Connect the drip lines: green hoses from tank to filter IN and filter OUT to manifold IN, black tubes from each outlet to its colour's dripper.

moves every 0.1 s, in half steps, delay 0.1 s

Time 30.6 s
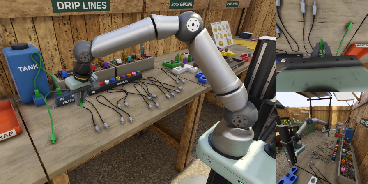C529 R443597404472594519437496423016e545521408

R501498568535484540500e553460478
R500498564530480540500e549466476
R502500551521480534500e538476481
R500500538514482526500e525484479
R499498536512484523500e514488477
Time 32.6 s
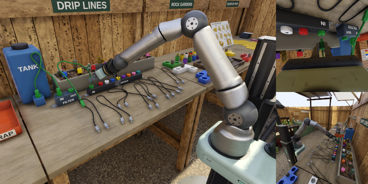C529 R438601469424557531463500407016e556521425

hold
hold
hold
hold
hold
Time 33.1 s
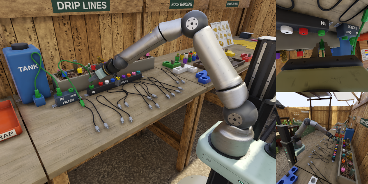C529 R438601469424557531463500407016e556521425

R497510499501500502500
R496518498
R497518499501500502500
R500516500
R501526502499500498500
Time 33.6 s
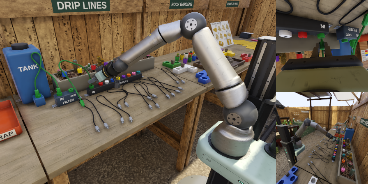C529 R437605469423556531463500407016e556523429

R501536497498500497500
R503544498498500494500
R503550498496498490500
R503550498
hold
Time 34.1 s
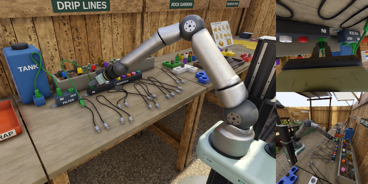C529 R437608469423556532462501407016e555525433

hold
R502520499496500493500
R502500499496500498500
R502494499497500499500
hold
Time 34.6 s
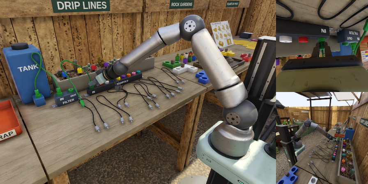C529 R437608469423556531463500407016e556525433

R501494497500500500500
hold
R502494499500500500516
hold
hold
